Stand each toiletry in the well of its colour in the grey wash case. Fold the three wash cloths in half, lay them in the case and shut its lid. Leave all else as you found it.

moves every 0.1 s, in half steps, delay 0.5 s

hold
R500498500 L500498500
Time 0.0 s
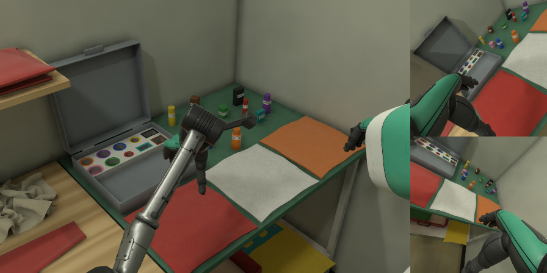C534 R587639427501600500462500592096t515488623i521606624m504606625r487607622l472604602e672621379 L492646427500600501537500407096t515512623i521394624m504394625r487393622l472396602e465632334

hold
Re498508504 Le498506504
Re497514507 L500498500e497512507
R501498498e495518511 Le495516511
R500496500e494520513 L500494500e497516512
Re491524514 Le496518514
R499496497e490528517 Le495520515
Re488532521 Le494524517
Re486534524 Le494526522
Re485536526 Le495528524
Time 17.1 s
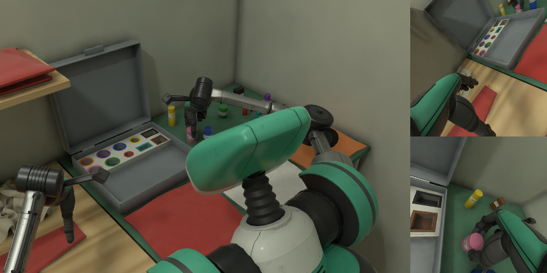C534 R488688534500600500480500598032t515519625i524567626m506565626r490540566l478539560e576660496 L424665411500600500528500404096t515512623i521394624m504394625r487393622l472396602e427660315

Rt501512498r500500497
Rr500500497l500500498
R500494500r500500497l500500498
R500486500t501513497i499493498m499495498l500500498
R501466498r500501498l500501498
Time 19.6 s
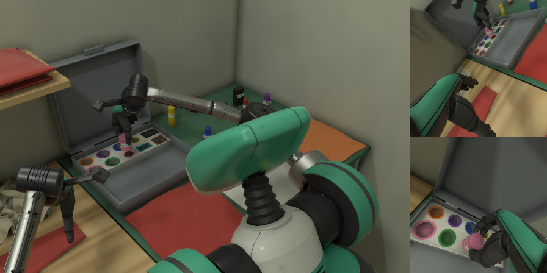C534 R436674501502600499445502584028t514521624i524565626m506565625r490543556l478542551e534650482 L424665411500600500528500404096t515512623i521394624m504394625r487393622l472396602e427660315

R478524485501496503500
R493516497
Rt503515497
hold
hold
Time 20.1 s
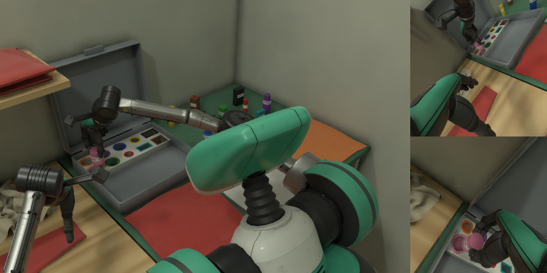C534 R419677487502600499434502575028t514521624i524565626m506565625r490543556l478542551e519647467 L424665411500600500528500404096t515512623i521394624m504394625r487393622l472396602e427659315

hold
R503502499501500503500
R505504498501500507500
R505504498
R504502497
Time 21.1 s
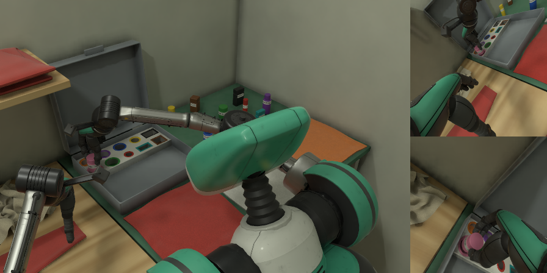C534 R417681486497600500433498575028t515521624i524565626m506565625r490543556l478542551e520648469 L424665411500600500528500404096t515512623i521394624m504394625r487393622l472396602e427660315

R501514498
R500514500
R500512500
R501508498
R502504501
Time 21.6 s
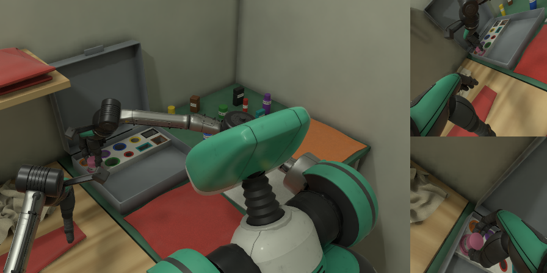C534 R417683486497600500433499575028t515521624i524565626m506565625r490543556l478542551e520649470 L424665411500600500528500404096t515512623i521394624m504394625r487393622l472396602e427660315

hold
hold
hold
Rt501508499i499495499m500497499
Rt500501500i500499500m500499500
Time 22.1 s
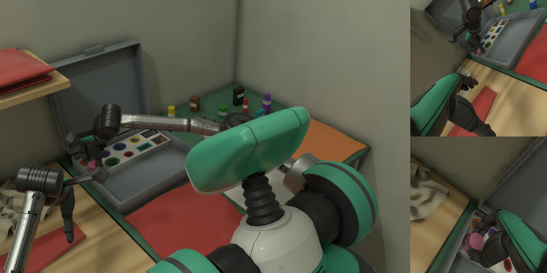C534 R417687485497600500433499575028t515521624i524565626m506565625r490543556l478542551e520651470 L424665411500600500528500404096t515512623i521394624m504394625r487393622l472396602e427660315

Rt500499500i500501500m500501500
Rt500499500i500502500m500502500
Rt500498500i500502500m500503500
Rt500498500i500503500m500503500
Rt500493500i500511500m500510500r500500503l500499503
Rt500495500i499510499r500499504
Rt500499500r500498507l501498506
Rt500502500l500499503
Rm500501500r500501503l500500503
Rr500500502l500500502
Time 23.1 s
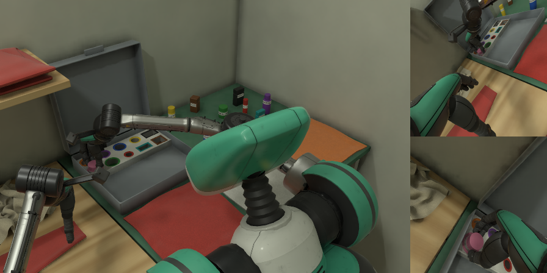C534 R418687486497600500433499575035t515518624i524568626m506568625r490543556l478542551e520651471 L424665411500600500528500404096t515512623i521394624m504394625r487393622l472396602e427660315

Ri500499500r500500502
hold
Rr500499501l501500501
R501494498t500501500m500499500r500499501l501499502
R501484498t500506499i500498500m500497499l501499501
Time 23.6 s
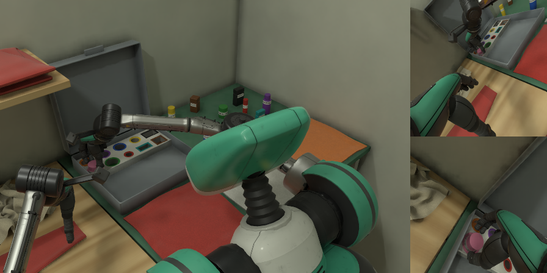C534 R418687486497600500433499575047t515516624i524578625m506577625r490541563l478540557e520651471 L424665411500600500528500404096t515512623i521394624m504394625r487393622l472396602e427660315

R504464500t500502500m500498500
R509444504t500503500m500498500
R529438514499504502500t501508499i500496499m500496499r500501498l500501498
R561452526496508505500t500501500i500499500m500499500r500501500l500501500
R583468539494512508500t500498500r500500501l500500501
R594478544494512508500
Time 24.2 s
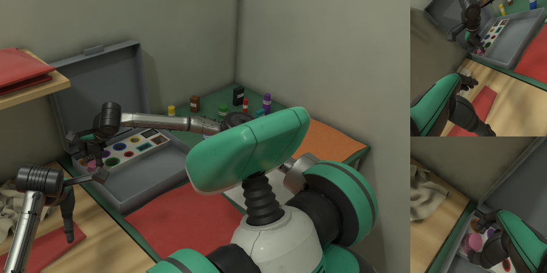C534 R418685486497600500433499575042t515519624i523576625m506576625r490540566l479539559e520650470 L424665411500600500528500404096t515512623i521394624m504394625r487393622l472396602e427660315

R595482542492512507500
R596484541492512507500
R596484541492512507500
R597484543493512506500
R597484543493512506500
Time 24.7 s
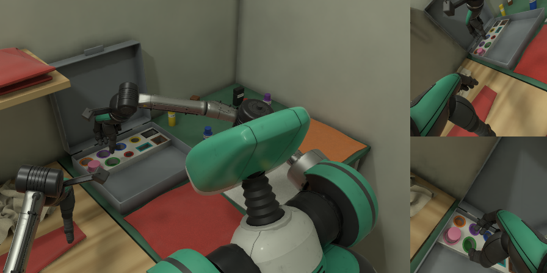C534 R431673491493600498438497579038t515521624i524574625m506574625r490540566l479539559e530645478 L424665411500600500528500404096t515512623i521394624m504394625r487393622l472396602e427660315

R595484542493512506500
R597486539492512507500
R599486538492512507500
R600488536495512506500
R600492532495510506500
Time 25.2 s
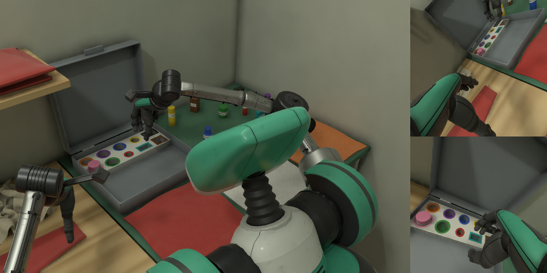C534 R455669502485599493447498585040t515519624i524574625m506574625r490540566l479539560e555647491 L424665411500600500528500404096t515512623i521394624m504394625r487393622l472396602e427660315

R600496527497510507500
R601496525497510505500
R602498523497510505500
R603498522497508507500
R603500522497510507500
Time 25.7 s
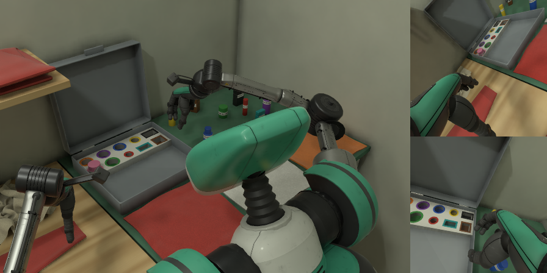C534 R480665511477597490457499590040t515519624i524574625m506574625r490540566l479539560e579650495 L424665411500600500528500404096t515512623i521394624m504394625r487393622l472396602e427660315

R603500522497510507500
R593510519497510505500
R576526516498508504500
R550536510499504502500
R524532505
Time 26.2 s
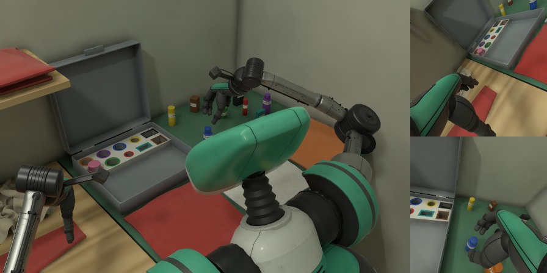C534 R506665517469595490465499594040t515519624i524574625m506574625r490540566l479539560e605655489 L424665411500600500528500404096t515512623i521394624m504394625r487393622l472396602e427660315

R506522501
hold
R500502500
hold
hold
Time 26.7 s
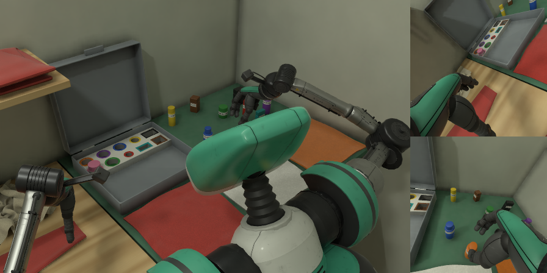C534 R525670521464593491471499596040t515519624i523574625m506574625r490540566l479539560e624660478 L424665411500600500528500404096t515512623i521394624m504394625r487393622l472396602e427660315

R500504500
R499508502
R497518501
R497526501497500501500
R499530502
R498528504
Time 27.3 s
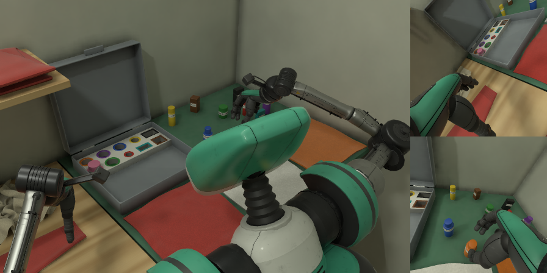C534 R525672522465593491471499596040t515519624i523574625m506574625r490540566l479539560e625660476 L424665411500600500528500404096t515512623i521394624m504394625r487393622l472396602e427660315

R498522504
R497512501
R500506500
hold
hold
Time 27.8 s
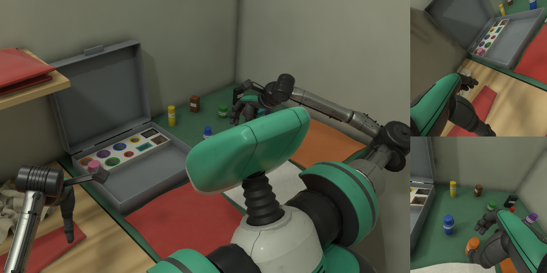C534 R525678522464593489471500596040t515519624i523574625m506574625r490540566l479539560e626661476 L424665411500600500528500404096t515512623i521394624m504394625r487393622l472396602e427660315

hold
Rt500505500i500496500m500495500
hold
Ri500496500m500495500
Rt500503500i500496500m500495500
Rt500503500i500496500m500495500
Rt500503500i500496500m500495500
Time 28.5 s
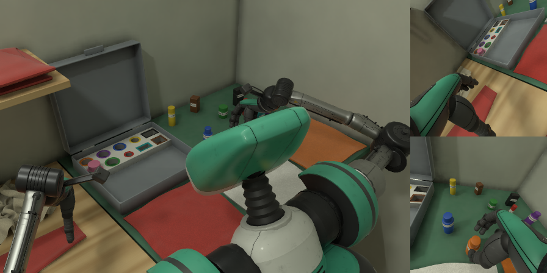C534 R524681522464593489471500596040t515519624i523574625m506574625r490540566l479539560e626661475 L424665411500600500528500404096t515512623i521394624m504394625r487393622l472396602e427660315

Rt500504500i500496500m500495500
Rt500504500i500496500m500495500
Rt500504500i500496500m500495500
Rt500499500i500496500m501500500
Ri500496500
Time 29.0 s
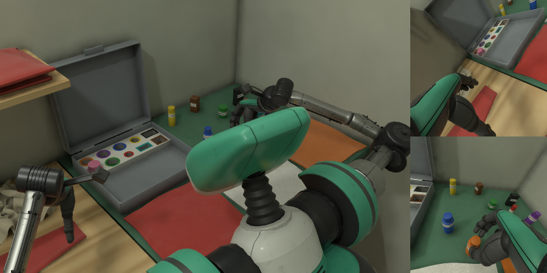C534 R524681522464593489471500596027t515525624i523568625m506566625r490540566l479539560e626661475 L424665411500600500528500404096t515512623i521394624m504394625r487393622l472396602e427660315

Ri500495500m500501499
Ri500495500
Rt500503500i500499500m499499500
Rt500509498i500499499m500496499r500500499l500500499
Rt501511498i499498499m500495499r500500497l501500497
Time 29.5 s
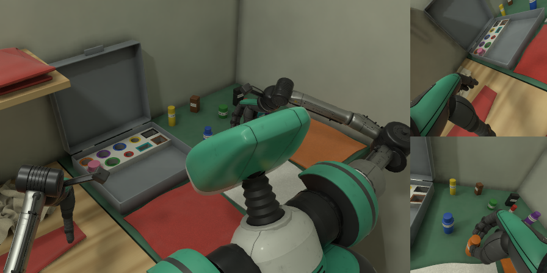C534 R524681522464593489471500596019t515528625i524562625m506561626r490540566l479539560e626661475 L424665411500600500528500404096t515512623i521394624m504394625r487393622l472396602e427660315

Rt501507498m500497499
Rt501507499i499496499r500500497l501500497
Rt501508498i499494498m499496499r500500497l500500497
Rt501509498r500500497
Rr500500497l500501498
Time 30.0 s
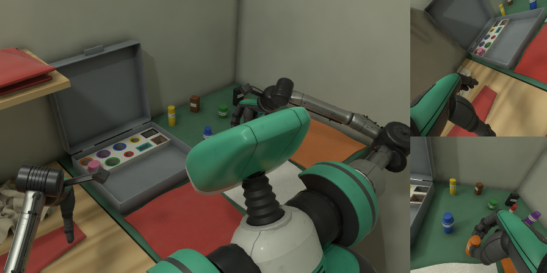C534 R524681522464593489471500596017t515527624i524559626m506561625r490540566l479539560e626661475 L424665411500600500528500404096t515512623i521394624m504394625r487393622l472396602e427660315

Rr500500497l501501498
R501498498l500501498
R501490498r500501498l500501498
R498476499
R498452499
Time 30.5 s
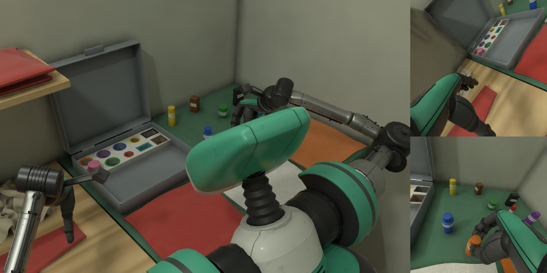C534 R524681522464593490471500596016t515529624i524559626m506560625r490540561l479539555e626661475 L424665411500600500528500404096t515512623i521394624m504394625r487393622l472396602e427660315

R494436495r499501498l500501499
R475436477500498500500
R452448457500494500500e460480534
R432470444500492500500r500502499e453478535
R423486437500492500500
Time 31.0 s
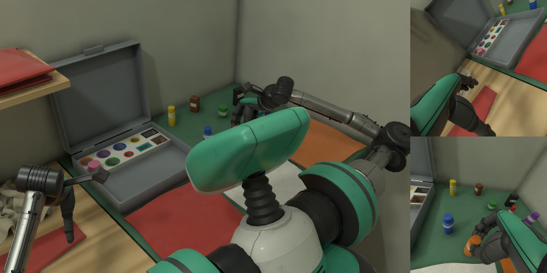C534 R524679522464593489471500596015t515529624i524559626m506559625r491541558l479541552e626661476 L424665411500600500528500404096t515512623i521394624m504394625r487393622l472396602e427660315

R418500439498492499500
R415500445500492500500
R410500456500494500500t501511497i499494498m500497498
R404500468499494502500t501509498i499495498
R400502482499494502500e413482525
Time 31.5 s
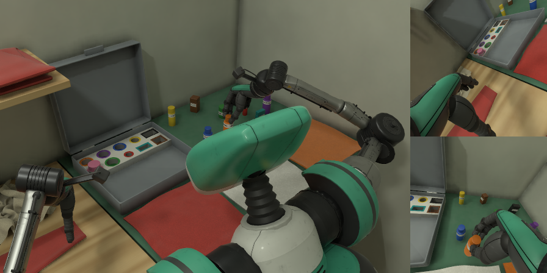C534 R515665515465593489468500595015t515529624i524559625m506559625r490542556l478542551e617657482 L424665411500600500528500404096t515512623i521394624m504394625r487393622l472396602e427659314

R400504493t501510498i499494498
R400502502500496500500t501511497
R399502503500496500500t501513497i499493498m500496499
R400502506501496503500t501513496i499492497
R400502506501496503500t501514496i498490497m500494498
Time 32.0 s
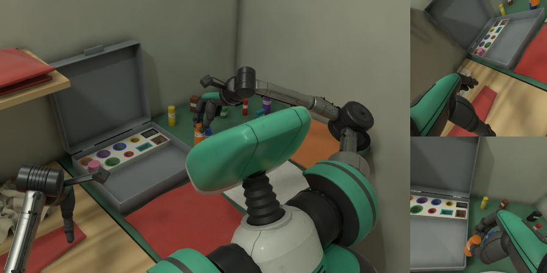C534 R493665502466593486462500593015t515529624i524559625m506559624r490543556l478542551e598654492 L424665411500600500528500404096t515512623i521394624m504394625r487393622l472396602e427660315

R400504506501496503500
R399502503501496503500
R399502503502496501500
R399502503502496501500
R399504499501496503500
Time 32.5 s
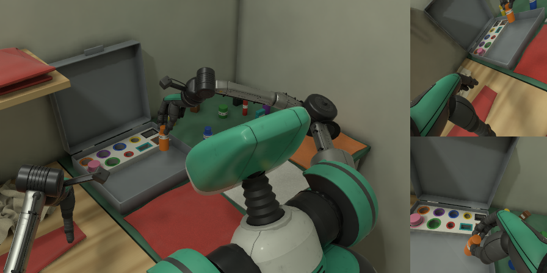C534 R466666502467593484459501591014t515530624i524560625m506559625r490543556l478542551e574651495 L424665411500600500528500404096t515512623i521394624m504394625r487393622l472396602e427660315

R400504491
R403504481504500502500
R406504474505500503500
R416508472505500503500
R430512474505500503500
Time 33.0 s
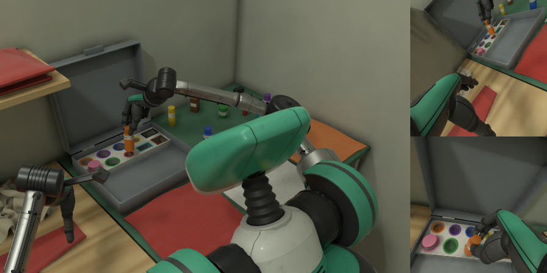C534 R440667503468593483455501589014t515530624i523559626m506559625r490543556l478542551e549649490 L424665411500600500528500404096t515512623i521394624m504394625r487393622l472396602e427660315

R455514483e460496454
R478514494e485494480
R495508502
Rt502509498i499493497m500497499
hold
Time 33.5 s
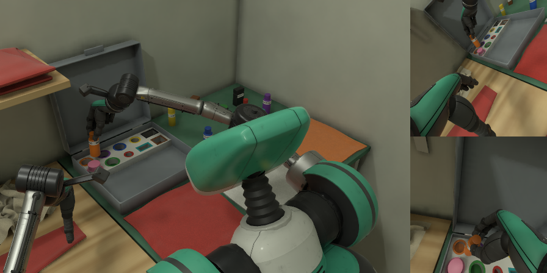C534 R415669498468593484453499588014t515530624i523559626m506559625r490543556l478542551e525648475 L424665411500600500528500404096t515512623i521394624m504394625r487393622l472396602e427660315

hold
R502500496507502494500t502510497
R503502495510502489500
R503500495509500491500
R501500498
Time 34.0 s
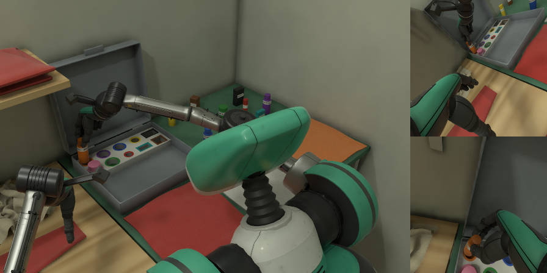C534 R409673496467593485453497588014t515530624i523559626m506559625r490543556l478542551e519647468 L424665411500600500528500404096t515512623i521394624m504394625r487393622l472396602e427660315

R503504499
R501508498
R500510500
R500512500
R502514501
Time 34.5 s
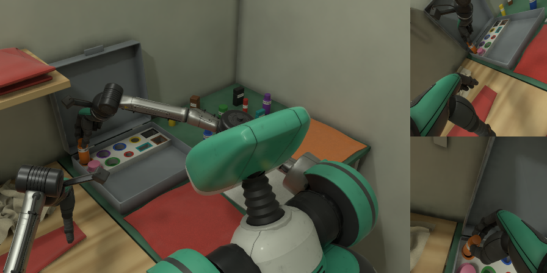C534 R409673495472595490453495588015t515529624i524559625m506559625r490543556l478542551e518646466 L424665411500600500528500404096t515512623i521394624m504394625r487393622l472396602e427660315

R502514501
R501514498
R501512498
R500508500
R500504500
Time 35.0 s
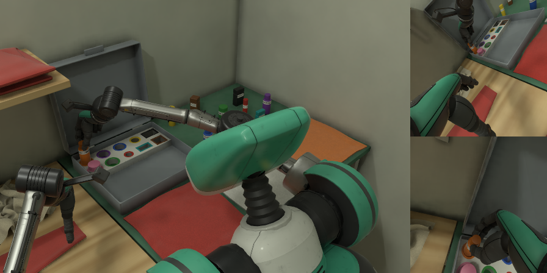C534 R409675495472596491453495588015t515529624i524559625m506559625r490543556l478542551e518647467 L424665411500600500528500404096t515512623i521394624m504394625r487393622l472396602e427660315

hold
hold
hold
Rt500505499i499496499m500499500
Rt500501500i500500501m500499500
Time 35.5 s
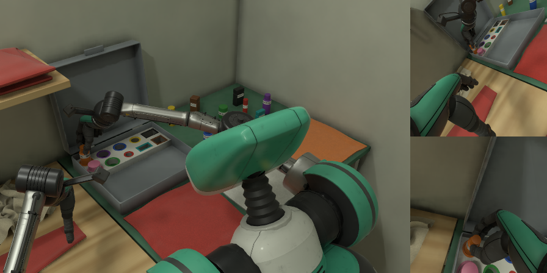C534 R409679495472595491453495588015t515529624i524559625m506559625r490543556l478542551e519649468 L424665411500600500528500404096t515512623i521394624m504394625r487393622l472396602e427660315

Rt500499500i500501500m500501500
Rt500498500i500502500m500502500
Rt500498500i500502499m500503500
Rt500497500i500503500m500503500
Rt500494500i500509500m500509500r500498504l500499503
Rt500496500r500499504
Rt500499500i500506500m500507500r500498507l501498506
Rl500499503
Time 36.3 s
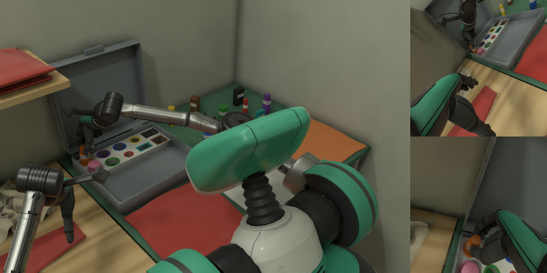C534 R409679495472595491453495588019t515527624i524561626m506560625r490543556l478542551e519649468 L424665411500600500528500404096t515512623i521394624m504394625r487393622l472396602e427660315

Rr500500503l500500503
Rr500500502l500500502
Rr500500502
hold
Rr500500502l501500501
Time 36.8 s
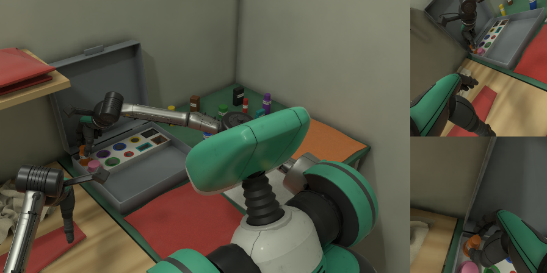C534 R409679495472595491453495588033t515522624i524570625m506570625r490541562l479540556e519649468 L424665411500600500528500404096t515512623i521394624m504394625r487393622l472396602e427660315

R500494500t500494500i500506500m500505500
R500484500t500491500i500509500m500508500
R504466500l500499501
R510446502t500496500
R529442514
R557458529500500496500
R580478542501502494500
R589490546501502494500
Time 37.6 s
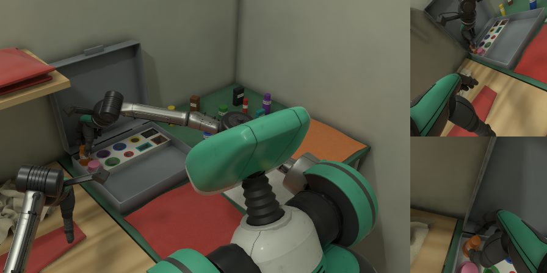C534 R409678495472595491453495588042t515518624i524576626m506575625r490541566l479540559e519648468 L424665411500600500528500404096t515512623i521394624m504394625r487393622l472396602e427660315

R591494547499502493500
R589494546499500493500
R590494544499500493500
R591494545501502494500
R591494547501502494500
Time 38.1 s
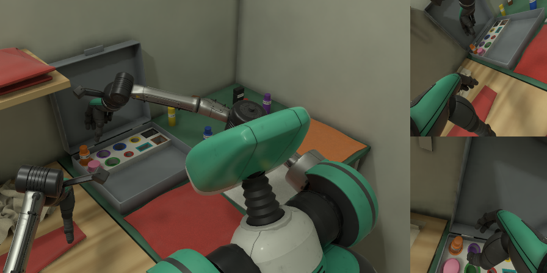C534 R420667500474596491454495589050t515514624i524579625m506579625r490541566l479539560e527643475 L424665411500600500528500404096t515512623i521394624m504394625r487393622l472396602e427660315

R589494546501500494500
R588496548500500491500
R586498552499502493500
R583502554501502494500
R581504558502502492500
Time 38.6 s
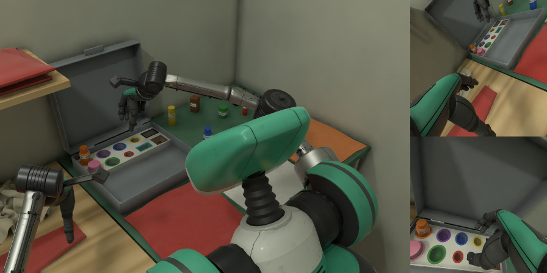C534 R443666512479597492455497589050t515514624i524579625m506579625r490541566l479539560e547643488 L424665411500600500528500404096t515512623i521394624m504394625r487393622l472396602e427660315

R578506561504502491500
R576506564503502493500
R572510567503502493500
R571510569503502493500
R572510567503502493500
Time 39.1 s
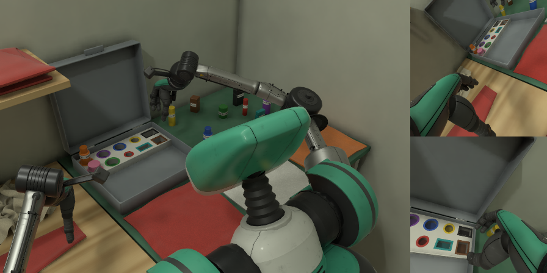C534 R466666525484598493456499590050t515514624i524579625m506579625r490541566l479539560e566644493 L424665411500600500528500404096t515512623i521394624m504394625r487393622l472396602e427660315

R572510567503502493500
R572510567505502494500e531504499
R572512567505502494500e527504499
R571512569505502494500e526504497
R570512568504502491500 L500498500
